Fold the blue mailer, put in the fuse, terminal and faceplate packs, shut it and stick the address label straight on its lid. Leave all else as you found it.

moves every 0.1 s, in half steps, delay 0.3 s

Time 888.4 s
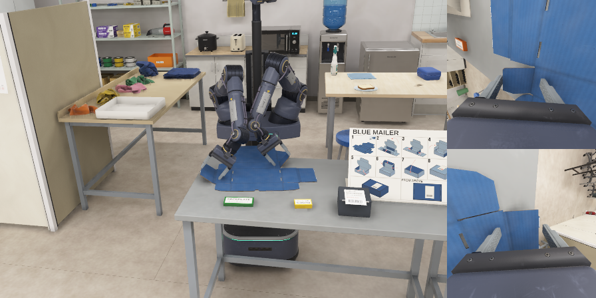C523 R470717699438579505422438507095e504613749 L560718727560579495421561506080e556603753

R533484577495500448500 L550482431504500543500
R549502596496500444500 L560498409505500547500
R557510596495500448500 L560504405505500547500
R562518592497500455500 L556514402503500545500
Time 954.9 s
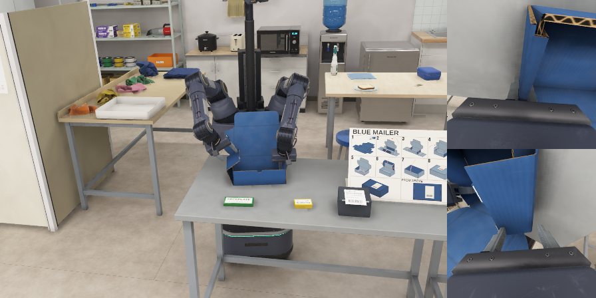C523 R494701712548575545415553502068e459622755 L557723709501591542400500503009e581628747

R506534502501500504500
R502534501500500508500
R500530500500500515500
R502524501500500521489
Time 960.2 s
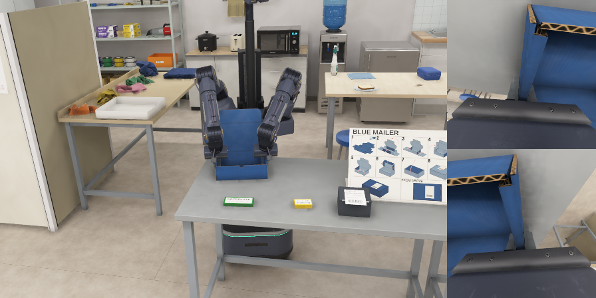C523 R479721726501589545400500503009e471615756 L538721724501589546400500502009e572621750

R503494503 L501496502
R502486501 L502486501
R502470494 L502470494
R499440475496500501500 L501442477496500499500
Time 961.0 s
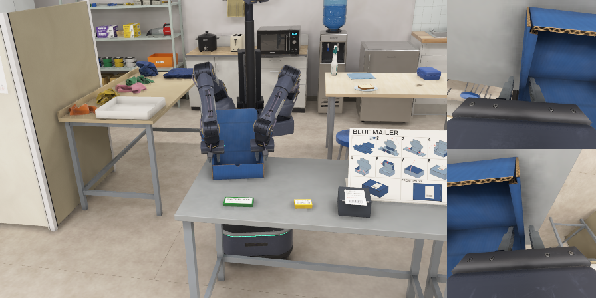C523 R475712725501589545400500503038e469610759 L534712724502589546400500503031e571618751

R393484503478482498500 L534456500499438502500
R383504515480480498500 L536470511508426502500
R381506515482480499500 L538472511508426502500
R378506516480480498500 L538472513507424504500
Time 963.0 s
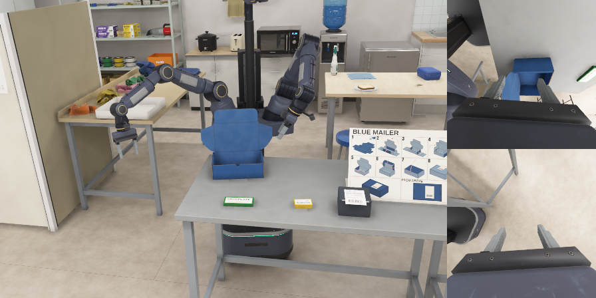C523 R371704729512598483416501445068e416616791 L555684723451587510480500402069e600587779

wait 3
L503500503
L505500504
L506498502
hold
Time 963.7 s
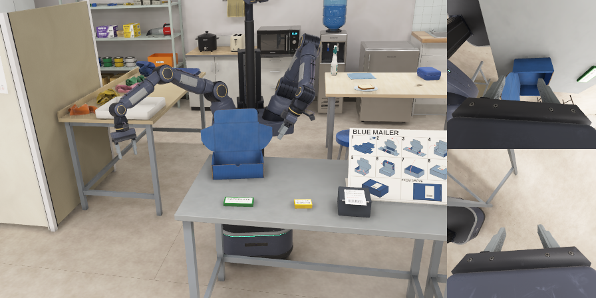C523 R370704729511598483416500446068e415618791 L555684723451587510480500402069e600587779

hold
hold
B500502504
B501507516
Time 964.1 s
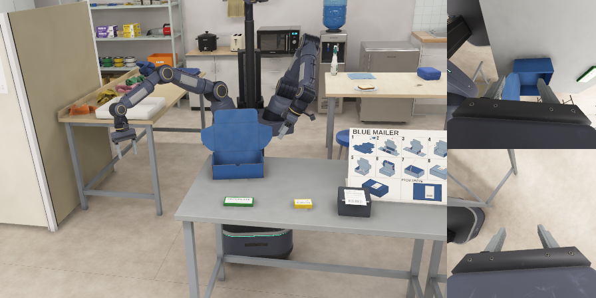C523 R370704729511598483416500446068e415618791 L556684723451587510480500402069e600587779

R504496501 B501514533
B501522549
B501528561
B502532570
B501532571
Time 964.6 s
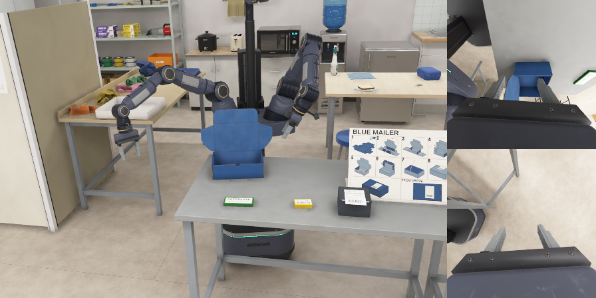C523 R378704721512598484419500442068e421617785 L563684724451587508485500401069e606587782

B501531570
R499498504498500499500 B501526560
B501521548
B501514531
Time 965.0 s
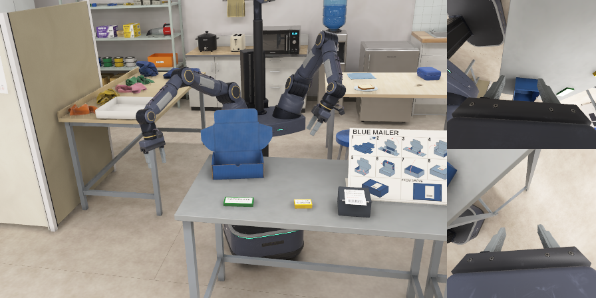C523 R410703698514598486429500430068e446617765 L593684730450587500501500400069e628587796

B501506515
B504503512
B510504522
B517507539
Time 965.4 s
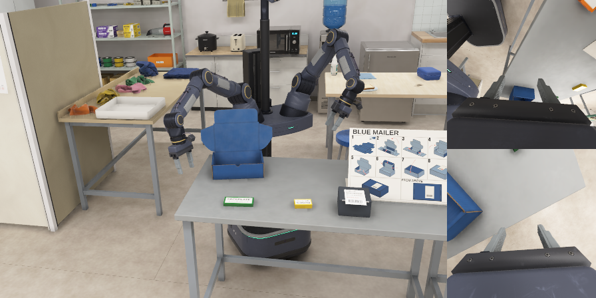C523 R447703680517598488442500419068e466618754 L622684742451587492517500401069e642587810

B522509552
R506496502 B526512563
B530514572
B532515577
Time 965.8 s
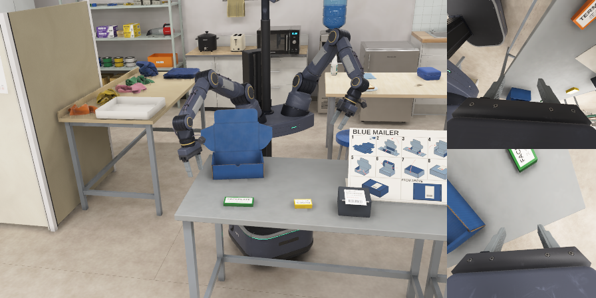C523 R460704670518598489447500415068e475618745 L630684743452587489523500403069e647587812

B532515576
B531515575
B527512566
B523510556
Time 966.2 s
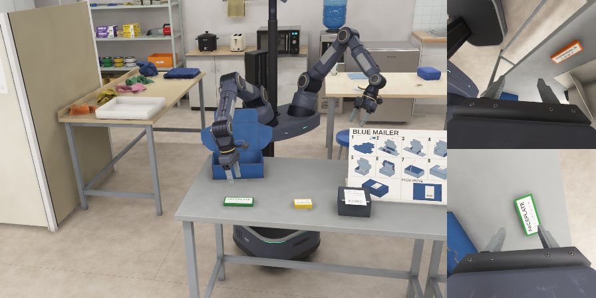C523 R505703646520598493464500407068e505617723 L658684751454587480542500409069e661587822

B517508541
B512505528
hold
hold
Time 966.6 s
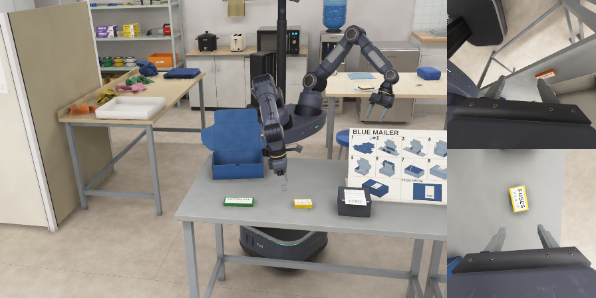C523 R553703632520598496483500402068e538617707 L683684763459587471558500419069e672587834

hold
hold
hold
R505530504500496500500
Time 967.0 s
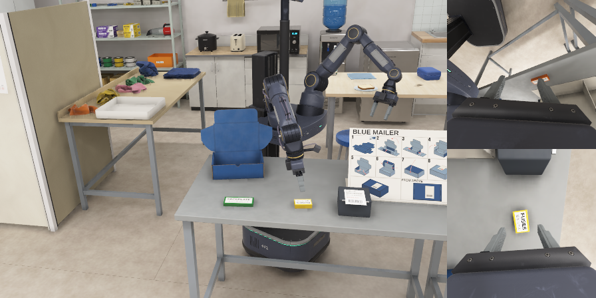C523 R565703629521598497487500401068e547617704 L689684767461587469562500422069e675587838

R505564504500492500500
R505584504
R504580501
R501558502
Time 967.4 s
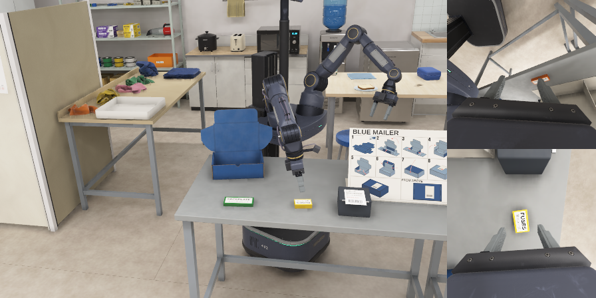C523 R565705629521598497488500401068e547618704 L689684767461587469562500422069e675587837

R501536502
R499516502
R499508502498498501467
R499504502
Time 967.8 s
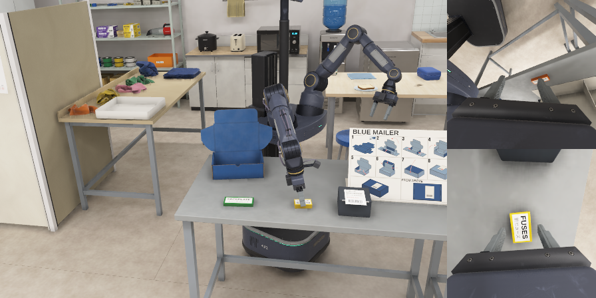C523 R566721630521598499491501400068e547627700 L689684767461587469562500422069e675587837

R501502502500500500500
hold
hold
hold
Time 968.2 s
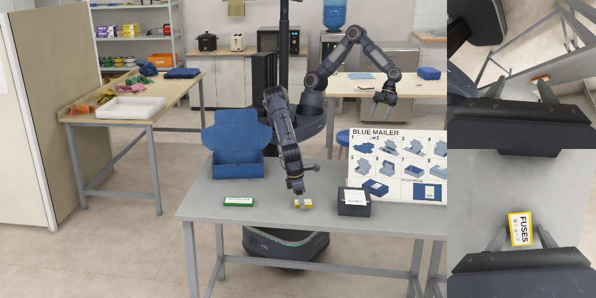C523 R566724629520598498492499400059e547629699 L689684767461587469562500422069e675587837

R499490504
R498452508
R491410516
R480394540 L499498504
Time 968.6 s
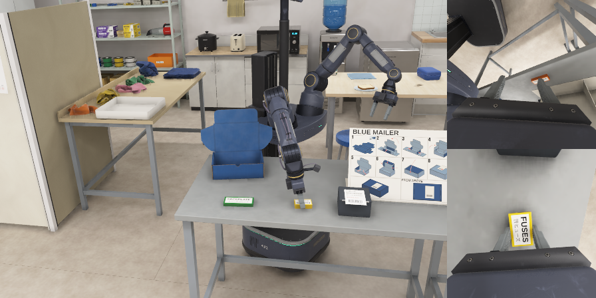C523 R566725629521598498491500400044e547629699 L689684767461587469562500422069e675587837

R466412565500498500500
R451438586
R444460598
R441474606502498499500
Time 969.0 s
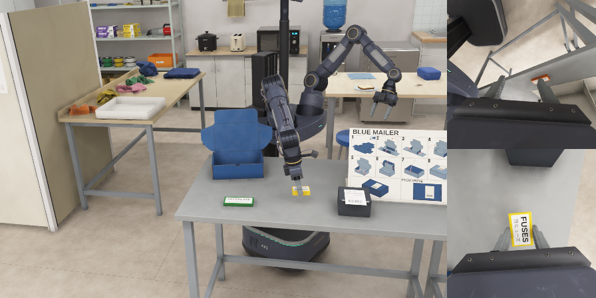C523 R563709635521598498491499400044e545618704 L689684767461587469562500422069e675587837

R442478604
R439478605502498501500
R438478605
R439480601500498500500
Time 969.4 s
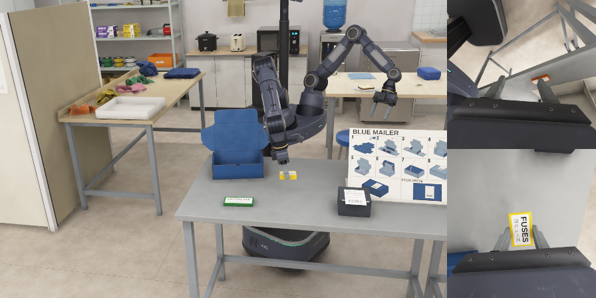C523 R554702651521598498492499400044e538600718 L689684767461587469562500422069e675587837

R436482602
R438484603500498500500
R438488605
R438498603502498501500
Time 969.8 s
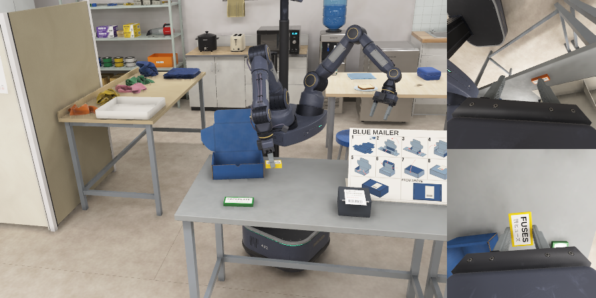C523 R539697674521598498493499400044e533589732 L689684767461587469562500422069e675587837

R438506603
R438514603502496501500
R442516597
R459512567
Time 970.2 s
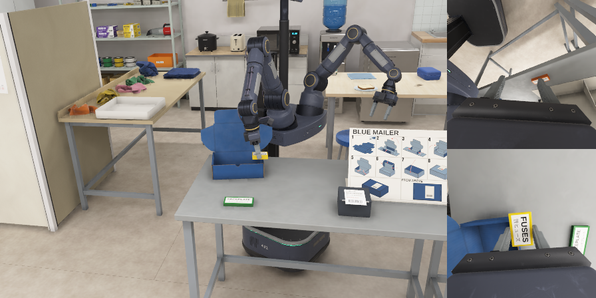C523 R527696695521598499495500400044e533581745 L689684767461587469562500422069e675587837

R479506535500500500500
R492502512
R499500504
hold
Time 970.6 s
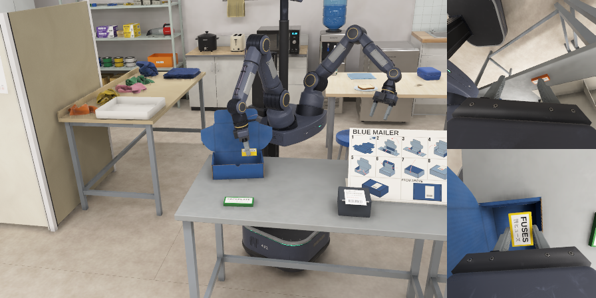C523 R517699711521598499496500400044e534579749 L689684767461587469562500422069e675587837

hold
R486518506
R472540508500498500500
R476560512
R488568511
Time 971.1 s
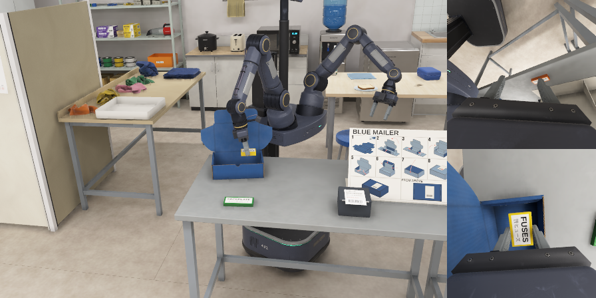C523 R516699712520598499496500400044e533579749 L689684767461587469562500422069e675587837

R500572508
R501570504
R499556502
R499536502
